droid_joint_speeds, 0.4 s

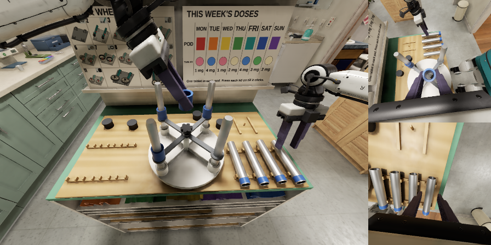R joints 98 61 -105 82 -80 97 21, 437 -416 78, -26 0 -97, 0 -100 0, 50. L joints 109 27 -84 91 -61 76 -23, 447 -25 291, 0 -50 -87, -100 0 0, 36. Torso joints 379. Base. Head -3 44. Camera 152 -4 492, 72 -4 -69, -5 -100 0

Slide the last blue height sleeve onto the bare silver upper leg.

[0.00, 0.00, 0.00, 0.00, 0.00, 0.00, 0.00, 0.61, 0.11, -0.46, 0.12, -0.14, 0.07, -0.01, 0.15, 0.80, 0.000, 0.000, 0.000, 0.000, 0.00, 0.00]
